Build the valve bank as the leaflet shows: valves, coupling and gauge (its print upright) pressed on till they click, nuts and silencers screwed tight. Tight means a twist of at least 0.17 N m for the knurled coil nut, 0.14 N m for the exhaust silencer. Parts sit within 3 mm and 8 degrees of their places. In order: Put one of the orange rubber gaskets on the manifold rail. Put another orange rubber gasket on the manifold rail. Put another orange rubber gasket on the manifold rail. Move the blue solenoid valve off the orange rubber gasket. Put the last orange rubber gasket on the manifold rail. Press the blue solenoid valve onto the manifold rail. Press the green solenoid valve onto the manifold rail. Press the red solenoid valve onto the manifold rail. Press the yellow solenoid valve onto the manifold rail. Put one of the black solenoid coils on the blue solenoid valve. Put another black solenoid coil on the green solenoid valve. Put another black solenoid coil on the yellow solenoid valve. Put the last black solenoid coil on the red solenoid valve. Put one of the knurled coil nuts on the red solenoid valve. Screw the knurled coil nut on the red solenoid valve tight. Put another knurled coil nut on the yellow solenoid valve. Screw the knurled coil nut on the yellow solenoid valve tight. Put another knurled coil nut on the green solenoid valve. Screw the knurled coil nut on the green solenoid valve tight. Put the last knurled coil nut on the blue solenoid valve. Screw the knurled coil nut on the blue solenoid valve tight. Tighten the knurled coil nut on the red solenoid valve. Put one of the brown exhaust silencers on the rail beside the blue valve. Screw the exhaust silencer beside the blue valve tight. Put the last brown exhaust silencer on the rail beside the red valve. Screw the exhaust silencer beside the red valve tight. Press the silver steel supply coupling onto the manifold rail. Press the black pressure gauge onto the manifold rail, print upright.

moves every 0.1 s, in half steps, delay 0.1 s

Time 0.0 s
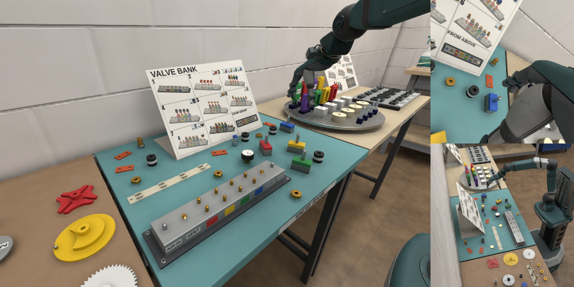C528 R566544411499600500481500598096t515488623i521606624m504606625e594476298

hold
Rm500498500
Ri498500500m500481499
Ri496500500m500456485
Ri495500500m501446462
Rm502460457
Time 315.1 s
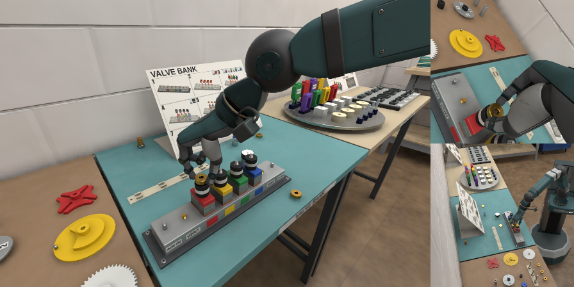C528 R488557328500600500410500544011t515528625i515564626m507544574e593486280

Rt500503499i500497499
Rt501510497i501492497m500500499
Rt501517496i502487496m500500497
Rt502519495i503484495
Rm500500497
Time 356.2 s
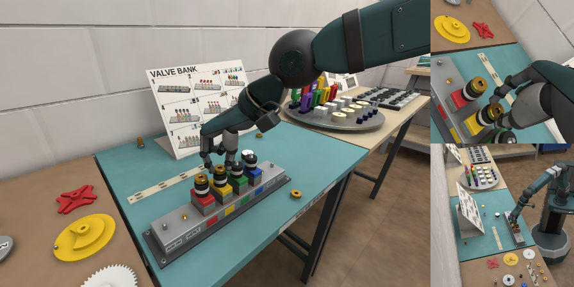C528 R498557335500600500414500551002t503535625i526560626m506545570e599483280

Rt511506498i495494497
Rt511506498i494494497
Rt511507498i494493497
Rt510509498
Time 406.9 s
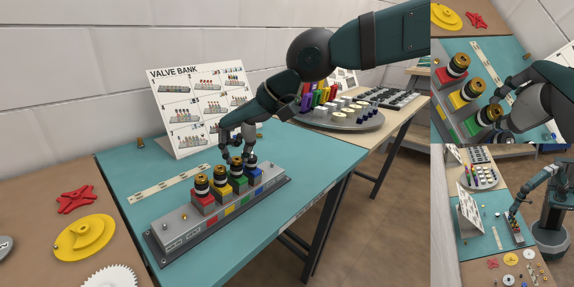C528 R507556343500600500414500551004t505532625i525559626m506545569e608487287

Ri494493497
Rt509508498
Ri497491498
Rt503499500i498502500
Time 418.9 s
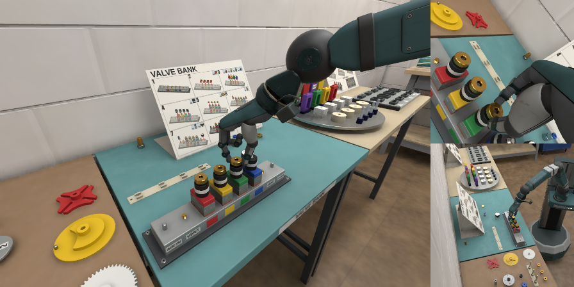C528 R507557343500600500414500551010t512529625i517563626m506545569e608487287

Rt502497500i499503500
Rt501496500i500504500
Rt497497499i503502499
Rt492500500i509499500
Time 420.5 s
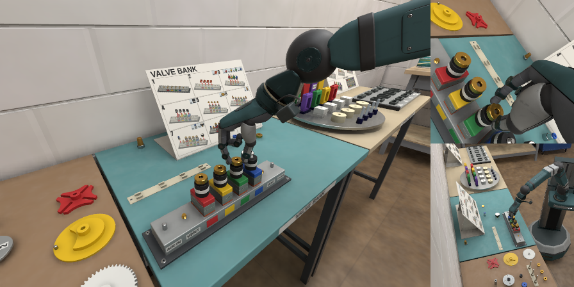C528 R507557343500600500414500551007t507531625i522560626m506545569e608487287

Rt510508498i495492497
Ri496491497
Rt507509497
Rt502498500i499502500
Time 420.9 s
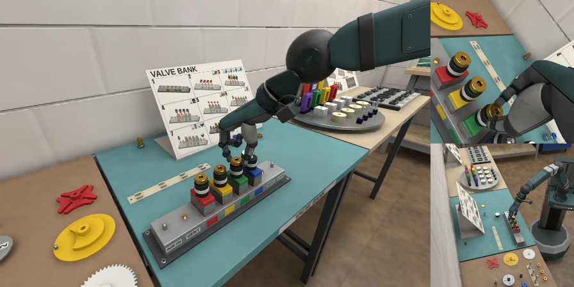C528 R507557343500600500414500551010t514529625i516562626m506545569e608487287

Rt501495500i500505500
R500500500t499496500i502504500
Rt493498500i506502500
Rt488503500i511497500
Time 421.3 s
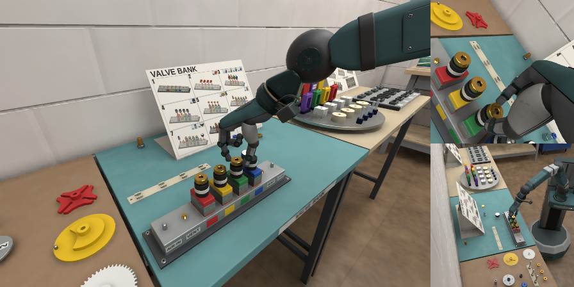C528 R507557343500600500414500551016t514525625i517566626m506545569e608487287

Rt486507500i512494500
Rt491508499i509493499
Rt499508499i502493499
Rt505509499i496491498
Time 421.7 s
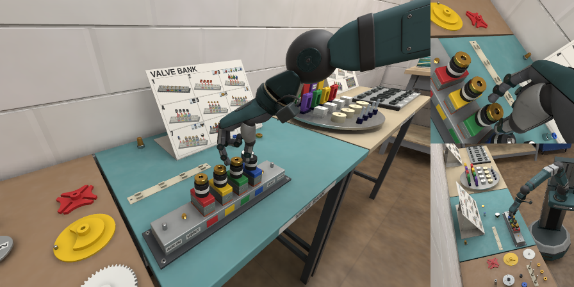C528 R507557343500600500414500551006t500531625i530560625m506545569e608487287

Rt508509499i494490498
Rt508505500i496493498
Ri496494498
Rt508504500i495494498
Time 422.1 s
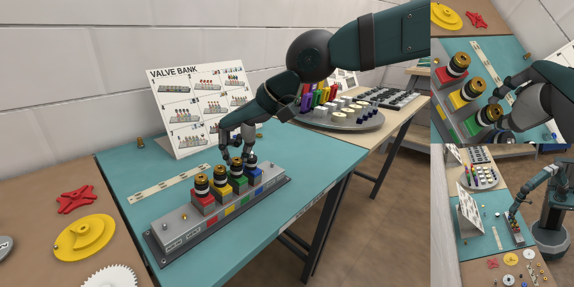C528 R507557343500600500414500551001t503534625i528557626m506545569e608487287

Rt509505499i494495497
Rt510505498i494495497
Rt511506498i495494497
Rt510507498i495493498
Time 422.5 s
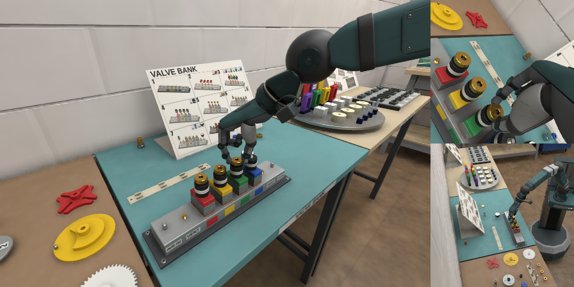C528 R507557343500600500414500551008t508530625i521561626m506545569e608487287

Rt510508498
Ri497492498
Rt504499500i498501500
Rt502496500i499504500
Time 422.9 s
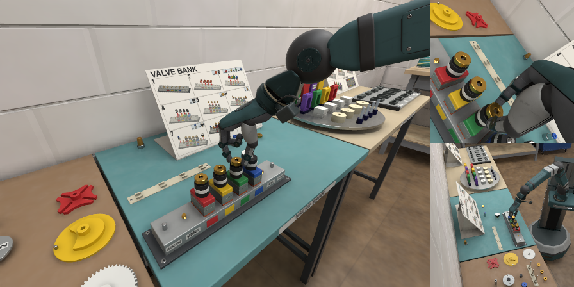C528 R507557343500600500414500551011t514528625i516562626m506545569e608487287

Ri500504499
Rt496498499i504503499
Rt490501500i509500500
Rt486505500i513495500
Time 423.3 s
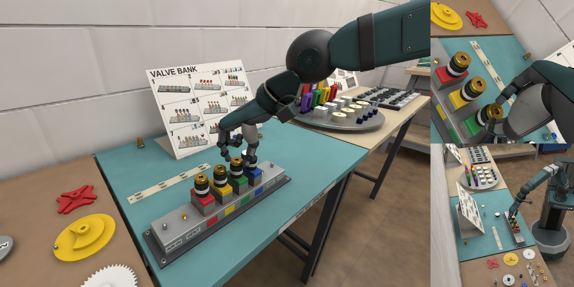C528 R507557343500600500414500551016t510525625i520566625m506545569e608487287

Rt488507500i511493500
Rt495508500i505493500
Rt503509500i498492499
Rt507510499i494490498
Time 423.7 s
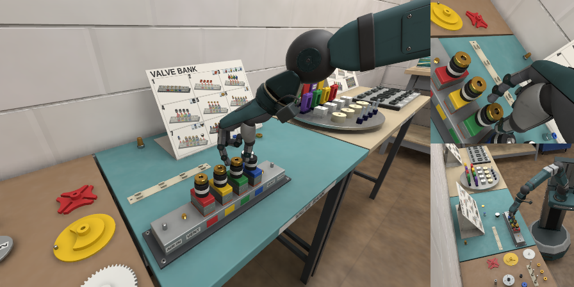C528 R507557343500600500414500551003t501534625i530558626m506545569e608487287

Rt509506500
hold
Rt508505499i495494497
Rt509505499
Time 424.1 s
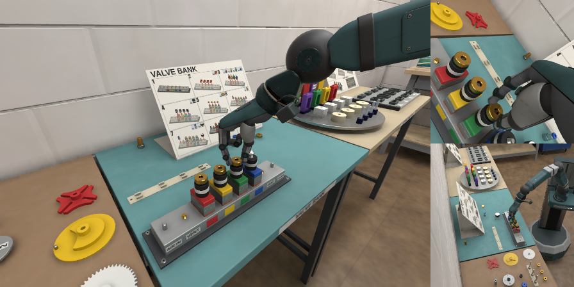C528 R507557343500600500414500551002t503534625i528557626m506545569e608487287

Rt510505498i494494497
R502500500t510506498i494494497
Rt511507498i494494497
Rt510508498i495492497
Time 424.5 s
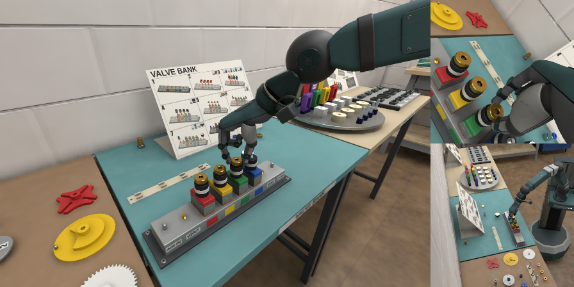C528 R507557343500600500414500551009t508530625i520561626m506545569e608487287

Rt510509498
Rt505500500i497500500
Rt503498500i499502500
Rt501496499i499504499
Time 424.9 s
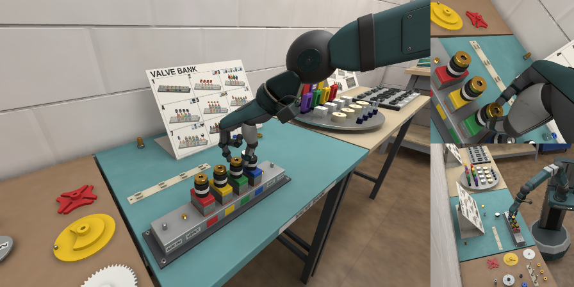C528 R507557343500600500414500551012t514527625i515564626m506545569e608487287

Rt499497499i502503499
Rt493499500i508500500
Rt487503500i512496500
Rt486507500i512493500
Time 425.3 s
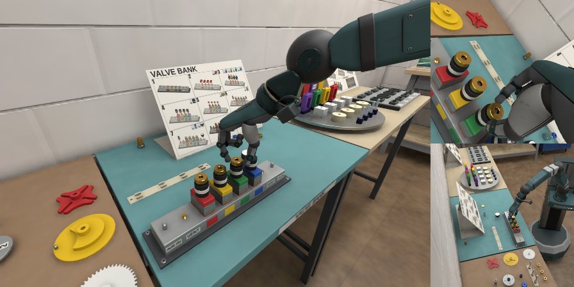C528 R507557343500600500414500551016t510525625i521566626m506545569e608487287

Rt492508500i507493500
Rt500509500i500492499
Rt507510499i496491498
Rt508509499i494490498
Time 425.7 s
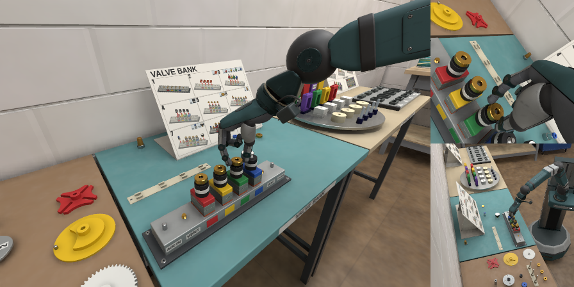C528 R507557343500600500414500551002t501534625i529557625m506545569e608487287

Rt508506500i495493498
Rt508505500
Rt509505499i495494497
Rt510505499i495494497
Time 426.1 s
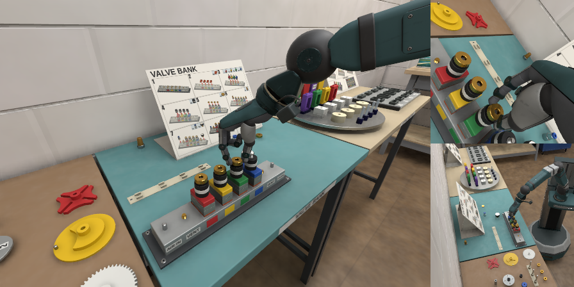C528 R507557343500600500414500551004t503533625i526558626m506545569e608487287

Rt511506498i494494497
Rt511507498i494493497
Rt511508498i494493497
Rt510509498
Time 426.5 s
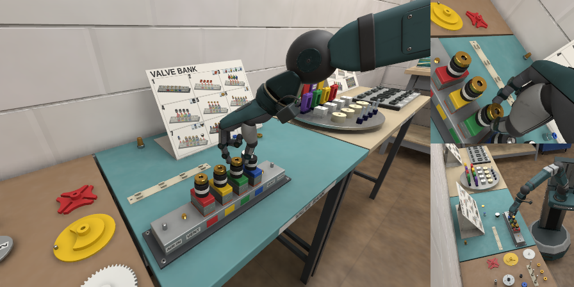C528 R507557343500600500414500551010t510529625i519562626m506545569e608487287

Ri498490497
Rt502499500i498501500
Rt501495500i499504500
Rt500496500i501503500
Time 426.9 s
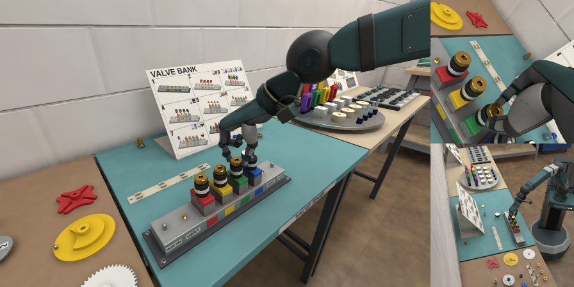C528 R507557343500600500414500551013t514527625i515565626m506545569e608487287

Rt495498499i505501499
Rt489502500i510498500
Rt486506500i513495500
Rt490507500i510493500
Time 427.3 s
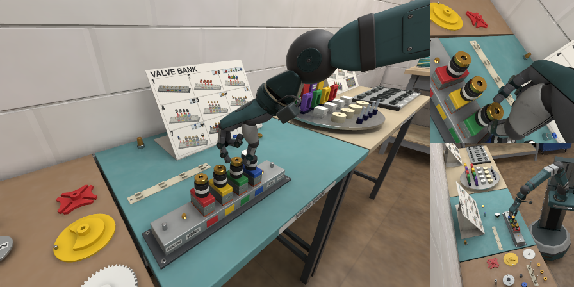C528 R507557343500600500414500551013t504527625i526564626m506545569e608487287

Rt497508499i504493499
Rt504509499i497491498
Rt507510499i494490498
Rt508506500i495493498
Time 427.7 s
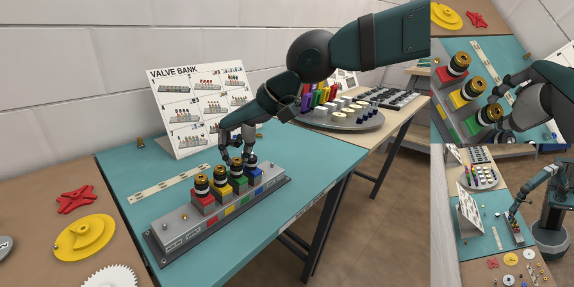C528 R507557343500600500414500551001t502535625i529557625m506545569e608487287

Rt508505500
Ri495494498
Rt509505499i495494498
Rt510505498i494494497
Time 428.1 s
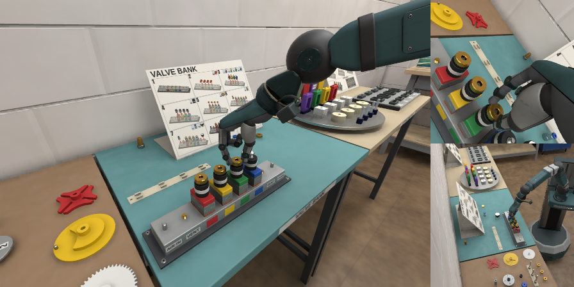C528 R507557343500600500414500551004t504533625i525558626m506545569e608487287

Rt511506498i494494497
Rt510507498i494493497
Rt509508498i495492497
Rt508509497
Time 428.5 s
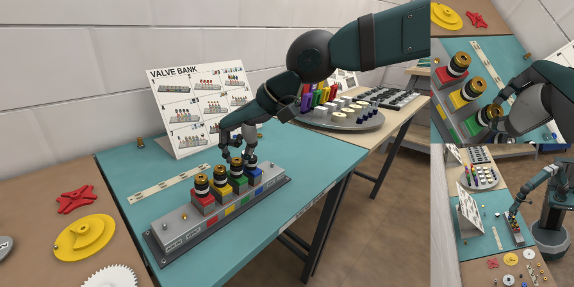C528 R507557343500600500414500551009t511529625i518562626m506545569e608487287

Rt504499500i498501500
Rt502497500i499503500
Rt501496500i499504500
Rt498497500i503503500
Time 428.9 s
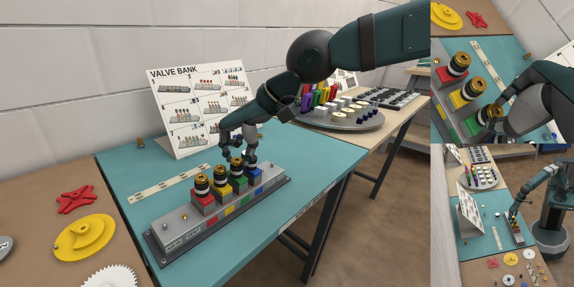C528 R507557343500600500414500551014t515526625i516565626m506545569e608487287

Rt491500500i508500500
Rt487504500i513496500
Rt487507500i512493500
Rt494508499i506493499
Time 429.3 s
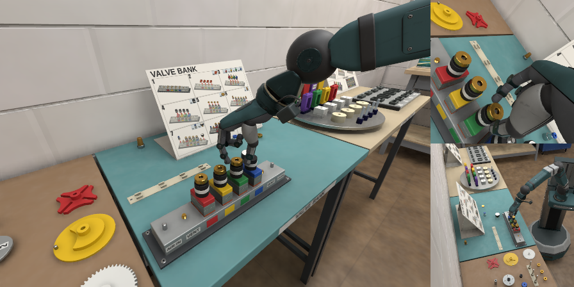C528 R507557343500600500414500551011t502528625i529562626m506545569e608487287

Rt501509499i499492498
Rt507510499i495491498
Rt507508499i494491498
Rt508505500i496494498
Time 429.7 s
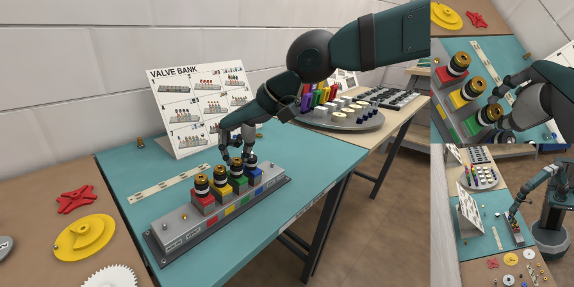C528 R507557343500600500414500551000t502535625i528557626m506545569e608487287

Rt508504500i496494498
Rt509504499i495495497
Rt510504499i494495498
Rt511505498i494494497
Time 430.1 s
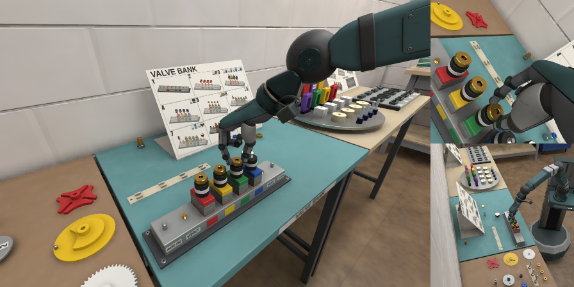C528 R507557343500600500414500551005t504532625i524559626m506545569e608487287

Rt511506498i494494497
Rt511507498i495493497
Rt511508498i496492497
Ri498492498
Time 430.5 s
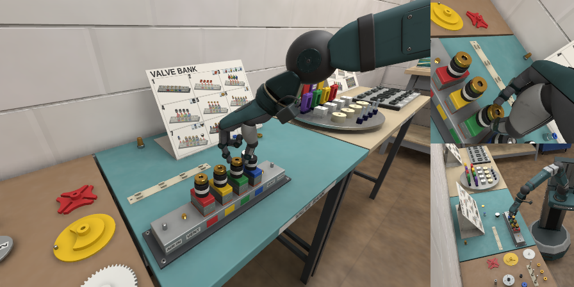C528 R507557343500600500414500551008t508529624i518561625m506545569e608487287

Rt507506499i499495499
Rt506499500i499502500
Rt505495500i499505500
hold
